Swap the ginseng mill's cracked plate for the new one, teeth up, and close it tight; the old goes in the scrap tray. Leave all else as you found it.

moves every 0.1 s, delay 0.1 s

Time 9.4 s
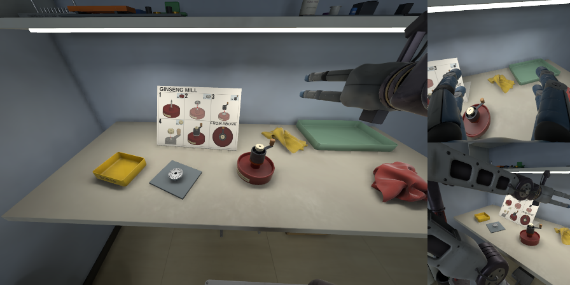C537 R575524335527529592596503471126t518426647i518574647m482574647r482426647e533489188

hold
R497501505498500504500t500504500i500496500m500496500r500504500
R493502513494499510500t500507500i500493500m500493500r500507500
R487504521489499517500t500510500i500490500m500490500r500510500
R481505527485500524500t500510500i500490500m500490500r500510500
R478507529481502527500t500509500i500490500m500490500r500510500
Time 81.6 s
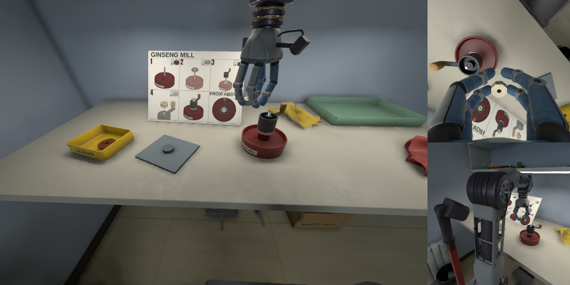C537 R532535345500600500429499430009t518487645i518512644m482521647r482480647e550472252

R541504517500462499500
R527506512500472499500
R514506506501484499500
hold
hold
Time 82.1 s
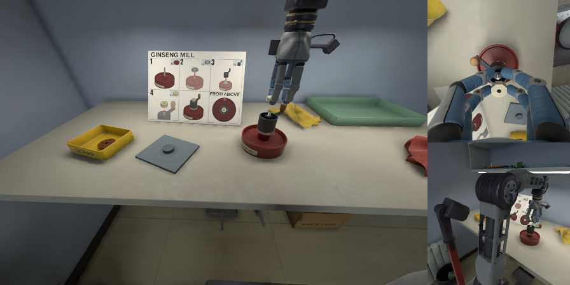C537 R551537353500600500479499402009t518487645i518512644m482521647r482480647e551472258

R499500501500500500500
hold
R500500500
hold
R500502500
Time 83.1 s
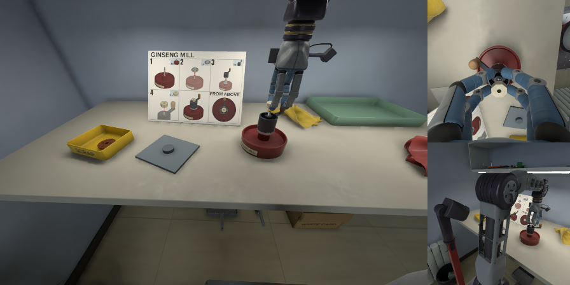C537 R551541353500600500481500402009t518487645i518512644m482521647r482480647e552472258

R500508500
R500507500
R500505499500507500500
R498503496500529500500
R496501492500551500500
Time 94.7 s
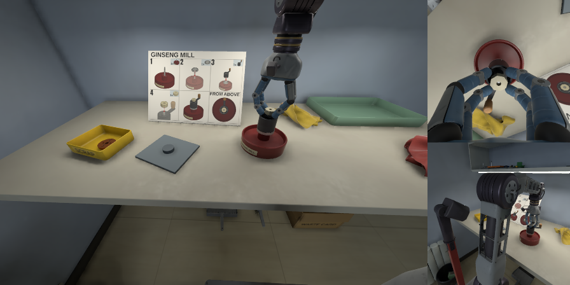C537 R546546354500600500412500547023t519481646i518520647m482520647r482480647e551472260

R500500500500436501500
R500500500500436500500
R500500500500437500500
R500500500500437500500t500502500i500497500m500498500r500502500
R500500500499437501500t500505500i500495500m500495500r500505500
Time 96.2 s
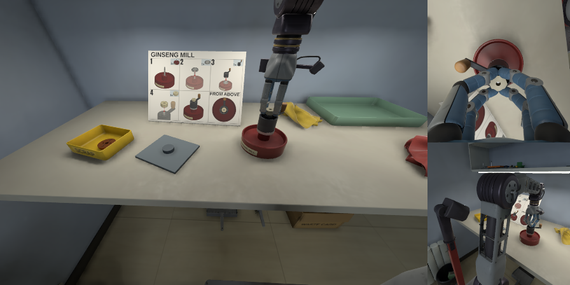C537 R546546354500600500446500416000t519493644i518507644m482507644r482492644e551472260

R500498500500563499500t499516492i500476486m500476486r500526485
R500498500501563500500i500475486m500475486r500526485
R500498500501563500500r500526485
R501498499500563500500m500476487r500526486
R501499499500563500500t498513494i500478488m500478488r500524487
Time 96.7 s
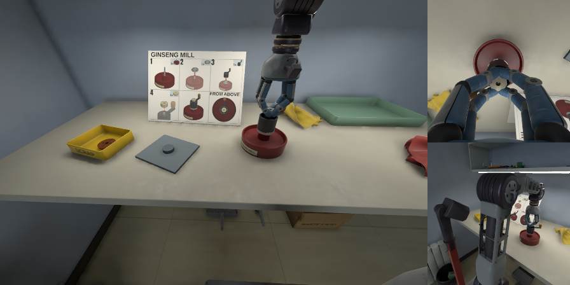C537 R546546354500600500401500511000t520496643i518506644m482506644r482492644e551472260

R500499499500563499500t498511494i500480489m500480489r500522488
R500499499500563499500t498509496i500482491m500482491r500520490
R500499499500564500500t499507497i500485493m500485493r500516493
R500499499500564500500t499505498i500488495m500488495r500513494
R500499499500563500500t499503499i500491497m500491497r500511496
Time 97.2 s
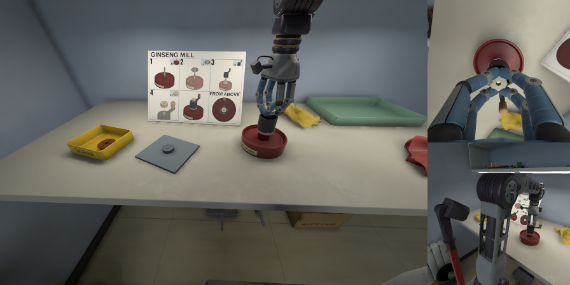C537 R546546354500600500466500594000t520496644i518506645m482507645r482492645e551472260

R500500499500563500500t498501500i500494498m500494498r500507498
R500500499500563500500t498500500i500496498m500496498r500505498
R499500499500563500500t499499500i500497499m500497499r500504498
R499500499500563500500t499499500i500498499m500498499r500503498
R499500499500563500500t499498501i500499500m500498500r500502500
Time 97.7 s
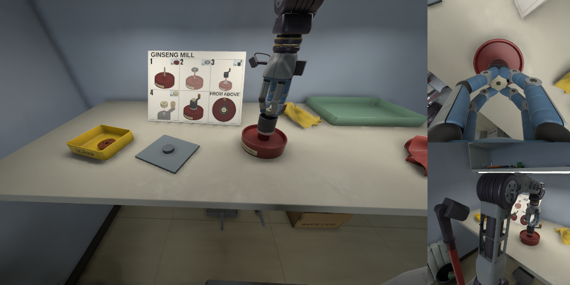C537 R547546354500600500569500572000t520494645i518508646m482508646r482492646e551472260

R500500499499563500500m500499500r500501500
R499500499499563500500i500499500
R499501499500563499500i500499500r500501499
R499501499500563499500t499498501i500501500
R499501500500563500500m500499500
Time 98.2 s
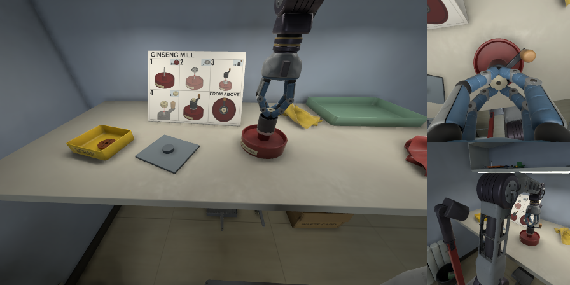C537 R547546354500600500595500470000t520493646i518508646m482509646r482491647e551472260

R499501500500563500500
R500501500500555500500m500501500r500500499
R500501500500531500500t499495500i500503500m500503500r500497500
R500500500500503500500t499491501i500508501m500508501r500492501
R499500500500474500500t499489501i500511501m500510501r500490501
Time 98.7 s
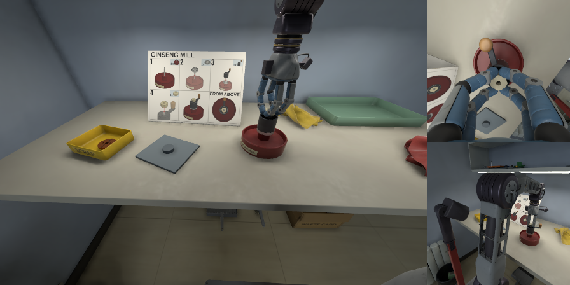C537 R547546354500600500532500405001t519492646i518509646m482509646r482491646e551472260

R500500500500454500500t499491501i500510501m500510501r500491501
R500501500500443500500m500507500r500495500
R500500500499439500500t500499500i500502500m500503500
R500500500499437500500
R500500500500437501500m500499500
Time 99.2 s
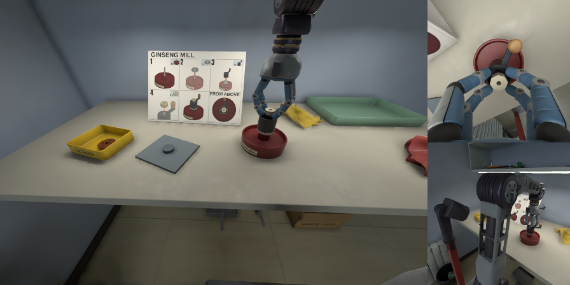C537 R546546354500600500588500453024t518480647i518520647m482520647r482480647e551472260

R500500500500437501500
R500500500500437501500
R500500500500436500500
R500500500500436500500
R500500500500437501500
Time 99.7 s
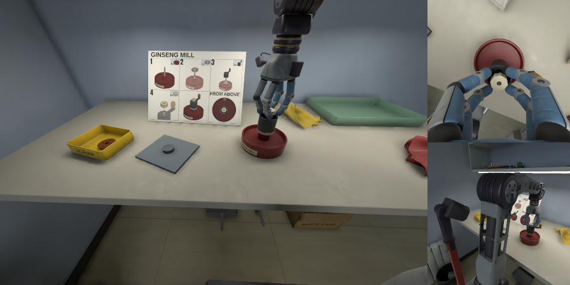C537 R546546354500600500581500559024t518480647i518520647m482519647r482480647e551472260

R500500500500437501500
R500500500500437500500
R500500500500436500500
R500500500499437500500
R500500500499437500500
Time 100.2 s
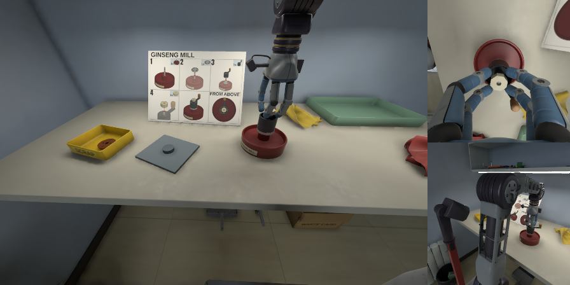C537 R546546354500600500493500600024t518480647i518520647m482519647r482480647e551472260

R500500500500437501500
R500500500500436501500
R500500500500436500500
R500500500500437500500
R500500500500437500500
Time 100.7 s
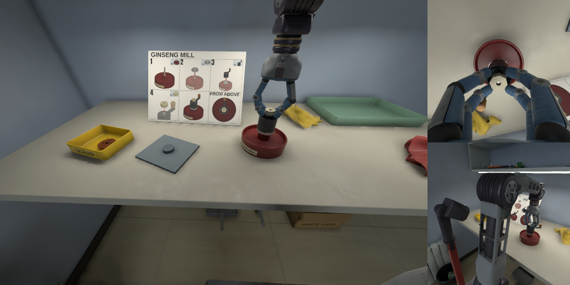C537 R546546354500600500403500526024t518480647i518520647m482519647r482480647e551472260

R500500500499437500500
R500500500499437500500
R500500500500437501500t500503500i500497500m500497500r500503500
R500500500500436501500t500506500i500495500m500495500r500506500
R500500500500444500500t500506500i500495500m500495500
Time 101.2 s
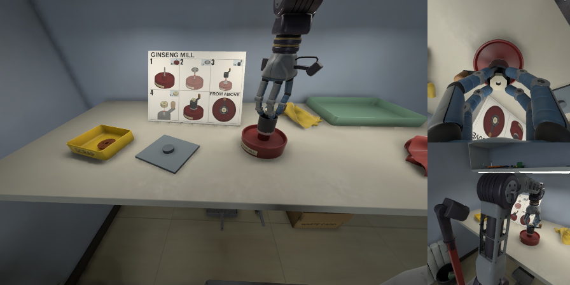C537 R546546354500600500434500425022t518481647i518519647m482519647r482480647e551472260

R500500500500466500500t500506500i500495500m500494500r500506500
Rt500505500i500495500m500494500r500506500
Rt500502499i500498499m500498499r500503499
Rt500508496i500490495m500490495r500510495
R500500500500508500500t500512493i500484492m500483491r500516491
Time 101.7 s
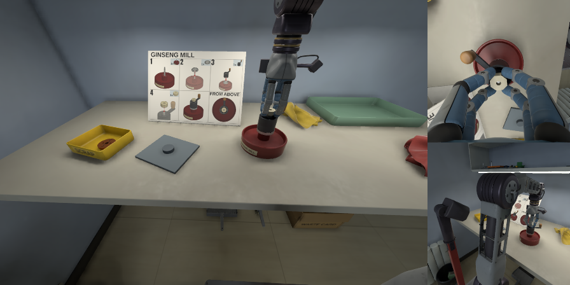C537 R546546354500600500481500402009t519488647i518513647m482512647r482488647e551472260

R500500500500530500500t500513494r500516492
R500499499500551500500t500514493i500483492m500480490r500518491
R500499500500561499500t499512494i500483491m500481490r500518490
R500499500500563499500t499513493i500480489m500480489r500521488
R500498500500563499500t499516492i500477487m500476487r500525486
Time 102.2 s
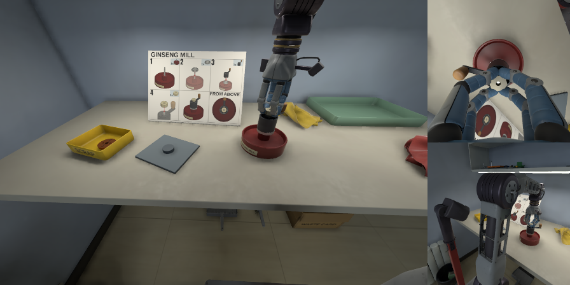C537 R546547354500600500429500430000t520494644i518507644m482507644r482492644e551472260

R500498499500563500500t499517491i500475486m500475486r500526485
R500498499500563500500t499515492r500526486
R501498499500563500500t498512493i500478488m500478488r500524487
R501498499500563499500t498510495i500481490m500481490r500521489
R500499499500563499500t498508496i500484492m500484492r500518491
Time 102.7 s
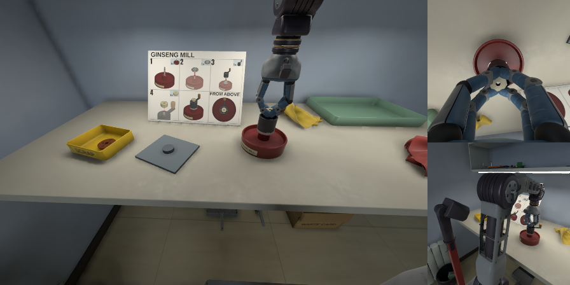C537 R546547354500600500405500532000t520497643i518506644m482505644r482492644e551472260

R500499499500563499500t498506498i500487494m500487494r500515493
R500499499500563500500t498504498i500489495m500489495r500513494
R500499499500563500500t498502499i500491497m500491497r500511496
R500499499500563500500t498501500i500494498m500494498r500508498
R500499499500563500500t498499501i500497499m500496499r500505499
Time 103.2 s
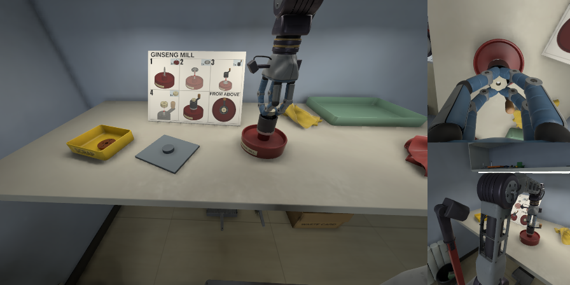C537 R546547354500600500487500599000t520496644i518507645m482507645r482492645e551472260

R500500499500564500500t498498501i500498499m500497499r500504499
R499500499500564499500i500498500m500498500r500503499
R499500499500563499500t499497501i500499500m500499500r500502499
R499500499500563500500r500501499
R500501499500563500500i500499500m500499499
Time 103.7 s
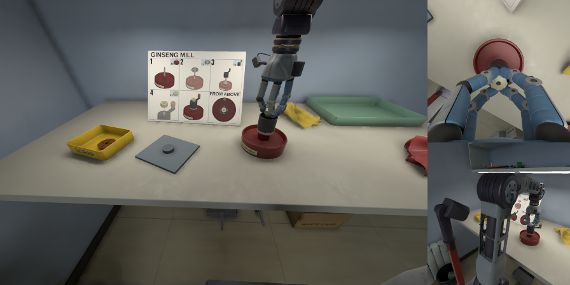C537 R547546354500600500584500555000t520495645i518508646m482508646r482492646e551472260

R499501499500563500500i500501500
R499500499500563499500t499497501
R499500499500563499500r500501500
R499500500500563500500m500500501
R499500500500563500500r500501500
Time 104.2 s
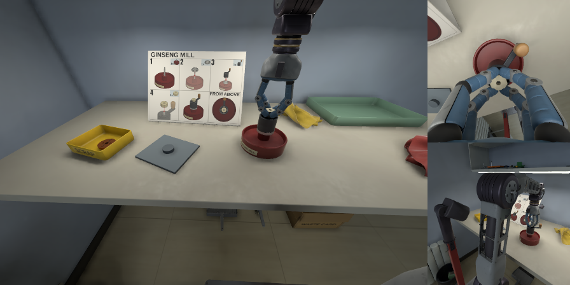C537 R547546354500600500586500449000t520493645i518508646m482508646r482491646e551472260

R500501500500555500500r500499500
R500501500500531500500t499495501i500503501m500503500r500496500
R500500500500503500500t499491501i500508501m500508500r500492500
R499501500500474500500t499489501i500510501m500511500r500490500
R500501500500455500500t499491500i500510500m500510500r500491500
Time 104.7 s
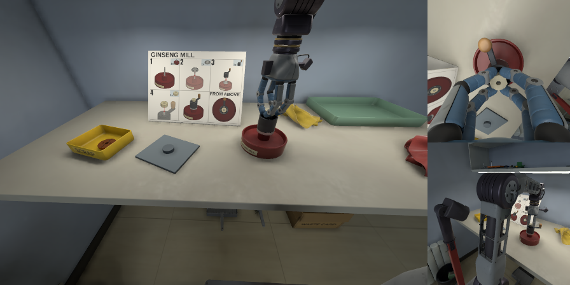C537 R547546354500600500532500405003t520490646i518510646m482509646r482490646e551472260

R500500500500444500500i500506500m500507500r500495500
R500500500500441500500t500499500i500502500m500502500
R500500500500439500500
R500500500500439501500
R500500500499439501500
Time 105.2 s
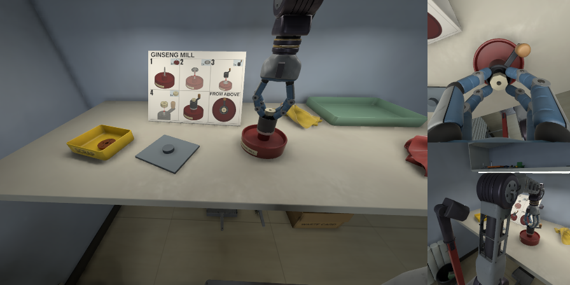C537 R546547354500600500592500461024t519480646i518520647m482520646r482480646e551472260

R500500500500440500500
R500500500500440500500
R500499499500439501500
R500500500499439501500
R500500500500440500500
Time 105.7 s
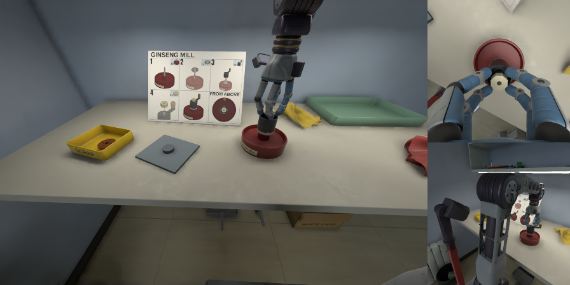C537 R546547354500600500571500571023t519480647i518520647m482520646r482480646e551472260

R500501501500440500500
R500500500500439501500
R500500500499439501500
R500499500500440500500
R500500500500440500500
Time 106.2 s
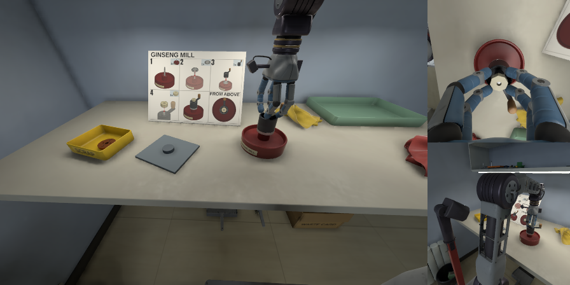C537 R546547354500600500472500596023t519481647i518520647m482520646r482480646e551472260

R500500500500439500500t500503500i500498500m500498500r500502500
R500501500500439501500t500505500i500495500m500496500r500504500
R500500500500446501500t500505500m500496500
R500500500500468500500t500505500i500495500m500496500r500504500
Rt500505500i500495500m500496500r500504500
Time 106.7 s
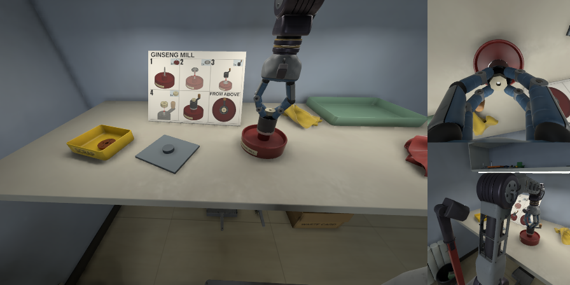C537 R546547354499600500403499524015t519485647i518516647m482517646r482483646e551472260

R500500500i500495500m500496500r500504500
Rt500501500m500496500r500504500
R500500500500506500500t500503499i500497499m500498499r500502499
R500500500500524500500t500510496i500487494m500488495r500512495
R500500500500541500500t500515493i500480490m500481491r500519491
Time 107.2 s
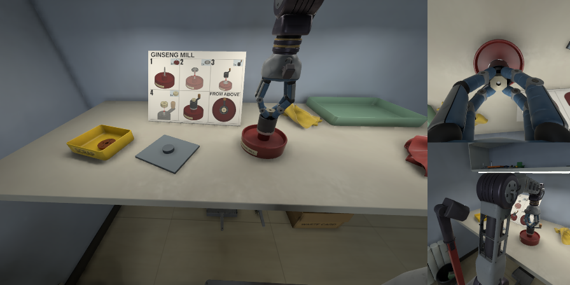C537 R546547354500600500401500517007t519488647i518512647m482513647r482487647e551472260

R500500500500550500500i500483491r500517492
R500499500500552500500i500484492m500482491r500516492
R500499499500552500500t499510495i500483492m500483492r500516492
R500499499500551499500m500482492r500517492
R500499499500551499500i500484493m500484493r500516493
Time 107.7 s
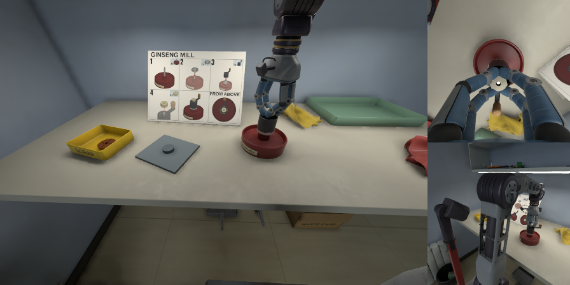C537 R546547354500600500445500584000t519494645i518507645m482509645r482491645e551472260

R500499499500551500500t499508496i500485493m500486493r500513494
R500499499500551500500t499507497i500487494m500488495r500512495
R500499499500552500500t499506498i500489495m500489496r500510496
R500499499500552499500t499505498i500490496m500491496r500508496
R500499499500548499500t499504499i500492497m500492497r500507497
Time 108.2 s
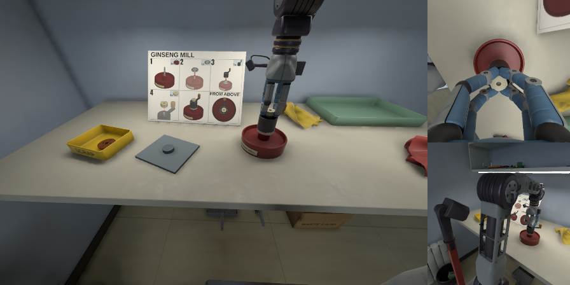C537 R546547354500600500532500595000t519494645i518507645m482509645r482492645e551472260

R500500499500537500500t499502499i500494498m500494498r500505498
R500500499500526500500t499500500i500496499m500496499r500503499
R500500499500521500500i500497499m500497499r500502500
R500500499500521500500t499499500i500499499m500498499r500501500
R500500499500521500500m500498499r500500499
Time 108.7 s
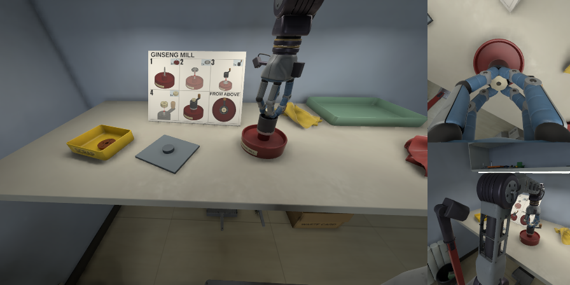C537 R546547354500600500581500558000t519493646i518507646m482510646r482491646e551472260

R500500499500520500500i500501500m500498499r500499500
R500500499500520500500i500501500r500499500
R500500499500521500500t499502499i500498499m500495498r500501499
R500500499499521500500t500504498i500496498m500492497r500504498
R500499499499520500500i500495498r500504498
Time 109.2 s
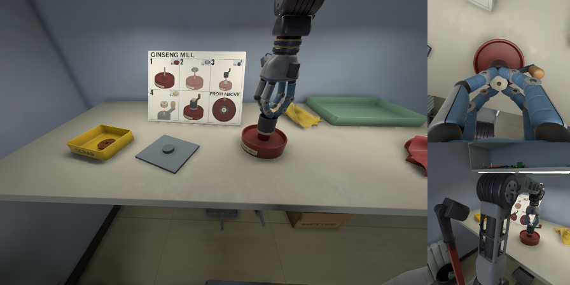C537 R546547354500600500597500526000t519492646i518506645m482511646r482493645e551472260

R500499499500515499500t500505498i500494497m500490496r500505498
R500499499500510499500t499506498i500493497m500490496r500506497
R500499499500508500500
R500499499500507500500t499506498i500495498m500491497r500504498
R500499499500507500500i500497499m500493498r500502499
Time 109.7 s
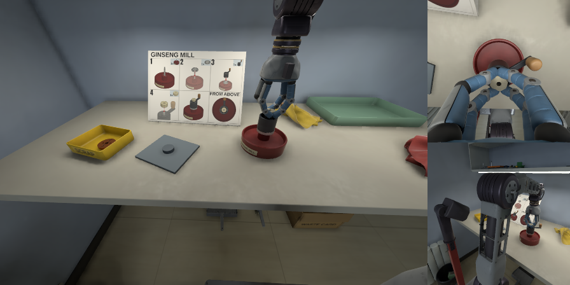C537 R546547354500600500600500502000t519492646i518505645m482510646r482494644e551472260

R500499499500507500500t500504499i500499500m500495498r500501500
R500499499500508500500i500501500m500496498r500498500
R500499499500508500500t500503499i500502501m500497499r500497501
R500499499499508500500i500503501m500497499r500495501
R500500500500498500500i500504501m500497499r500495502
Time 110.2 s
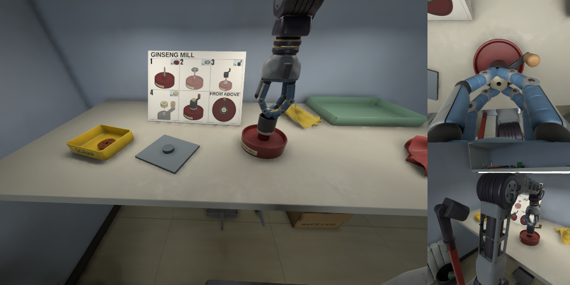C537 R546547354500600500600500491000t519491646i518503644m482511646r482495644e551472260

hold
hold
hold
hold
R500500500500497500500t500501500i500502501m500498500r500498501
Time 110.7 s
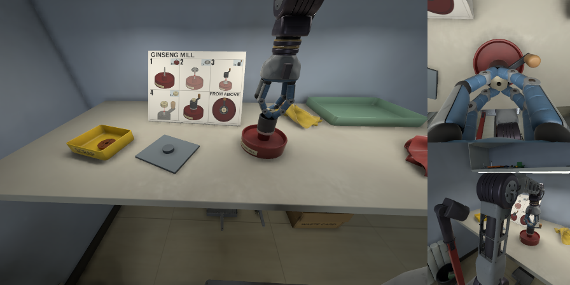C537 R546547354500600500600500494000t519492646i518504644m482511646r482495644e551472260

R500500500500494500500t500499500i500501500m500499500r500499500
Rm500501500
R500500500499499500500i500501500r500499500
Rt500499500i500501500m500502500r500499500
Rt500498500i500502500m500502500r500498500
